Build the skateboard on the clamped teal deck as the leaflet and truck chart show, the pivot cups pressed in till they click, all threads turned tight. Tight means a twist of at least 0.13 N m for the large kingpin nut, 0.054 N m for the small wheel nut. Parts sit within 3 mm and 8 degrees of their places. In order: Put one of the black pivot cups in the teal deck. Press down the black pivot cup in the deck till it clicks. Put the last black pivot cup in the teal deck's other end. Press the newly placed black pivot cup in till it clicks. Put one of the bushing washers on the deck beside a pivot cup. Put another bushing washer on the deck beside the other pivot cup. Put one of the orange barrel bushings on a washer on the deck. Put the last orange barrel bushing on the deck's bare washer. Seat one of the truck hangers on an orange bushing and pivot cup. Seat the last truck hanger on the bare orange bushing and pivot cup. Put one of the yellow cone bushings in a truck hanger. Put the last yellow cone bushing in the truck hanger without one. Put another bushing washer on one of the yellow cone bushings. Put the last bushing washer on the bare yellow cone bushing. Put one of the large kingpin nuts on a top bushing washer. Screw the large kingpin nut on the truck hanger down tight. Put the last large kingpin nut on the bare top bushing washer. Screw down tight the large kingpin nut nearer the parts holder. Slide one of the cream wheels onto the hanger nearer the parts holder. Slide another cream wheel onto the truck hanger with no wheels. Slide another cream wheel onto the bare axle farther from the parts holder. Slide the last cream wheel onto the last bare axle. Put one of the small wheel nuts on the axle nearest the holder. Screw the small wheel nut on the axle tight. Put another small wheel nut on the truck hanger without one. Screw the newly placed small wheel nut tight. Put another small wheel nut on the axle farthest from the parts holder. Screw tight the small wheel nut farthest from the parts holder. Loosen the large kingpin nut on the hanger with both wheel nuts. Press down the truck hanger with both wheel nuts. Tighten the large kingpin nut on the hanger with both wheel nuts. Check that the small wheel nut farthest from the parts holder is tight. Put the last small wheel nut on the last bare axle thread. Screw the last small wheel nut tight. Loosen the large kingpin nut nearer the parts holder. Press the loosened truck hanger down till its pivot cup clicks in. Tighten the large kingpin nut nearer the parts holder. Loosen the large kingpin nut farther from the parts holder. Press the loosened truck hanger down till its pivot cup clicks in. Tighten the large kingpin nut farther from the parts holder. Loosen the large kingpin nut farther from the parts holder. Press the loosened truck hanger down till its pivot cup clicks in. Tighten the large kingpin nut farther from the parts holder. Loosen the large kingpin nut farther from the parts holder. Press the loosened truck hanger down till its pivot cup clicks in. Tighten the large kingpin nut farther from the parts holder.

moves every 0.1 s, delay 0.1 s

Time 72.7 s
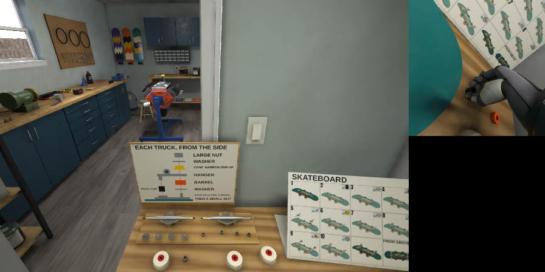C525 R640662308500600500525500597013t513525605i520551606m505551606r492534556e610590221 E500525

Rt500501499i500496499m500498499
Rt500508498i499496498m500496498r500500499
Rt501515495i499495497m499494496r500500497
Rt501517494i499495497m499493496
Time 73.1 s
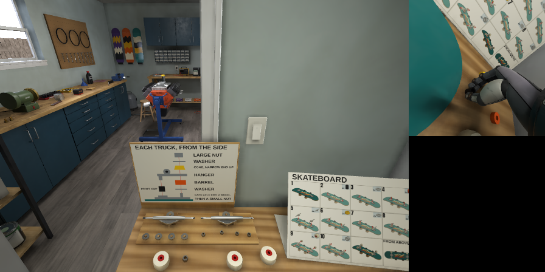C525 R640662308500600500525500597010t513525605i520547606m506549606r492534555e610590221 E500525

Rt501513496i499495498m499494497
R499496500r500500498
R499491500m500493497r500500498
R499485500i499494498r500500498
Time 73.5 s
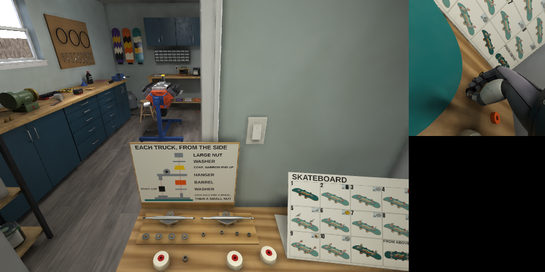C525 R640661308500600500525500597008t513528604i520548605m505549605r492534552e609590221 E500525

R499479500t501512496r500500498
R499480500r500500498
Rt501513496i498493498r500500498
R499494500r500501498
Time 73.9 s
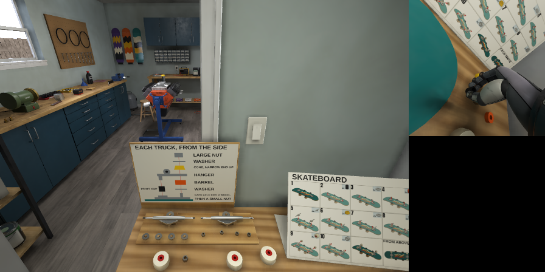C525 R640656308500600500525500597008t513528604i520547605m505549605r492534550e609590219 E500525

Rm500492496
Rt501514495i498493497
Rr500501499
R499496501
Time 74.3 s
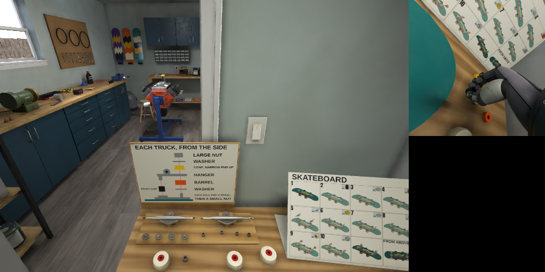C525 R640655308500600500525500597008t513527604i520547606m505549605r492535548e609590219 E500525

R496481501500499500500
R491465500500497500500
R484461499500493500500
R475468499500489500500
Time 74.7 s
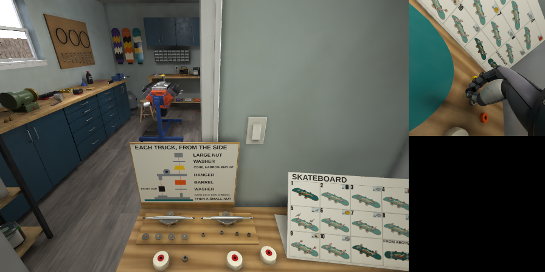C525 R639650308500600500524500597008t513527604i519547605m506549605r492536547e609590217 E500525

R461476499500482500500t501516494
R448480500499475500500
R438481499499470501500
R433481499499468501500i499492497m499491496
